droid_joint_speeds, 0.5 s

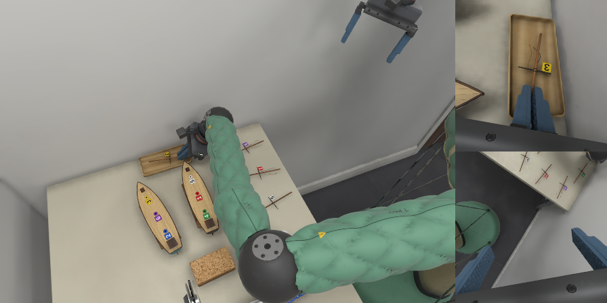R joints 170 20 -146 145 -44 27 -18, 452 -64 398, 22 19 -96, 97 -10 20, 110. L joints 80 33 -103 93 39 -72 -76, 915 153 22, 59 23 -78, 44 -89 7, 4. Torso joints 670. Camera 555 678 895, 20 -55 -81, -95 -32 -2

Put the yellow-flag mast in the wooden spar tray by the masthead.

[0.00, 0.00, 0.00, 0.00, 0.00, 0.00, 0.00, 0.00, 0.01, 0.01, 0.01, 0.02, 0.01, -0.02, 0.00, 0.86, 0.000]
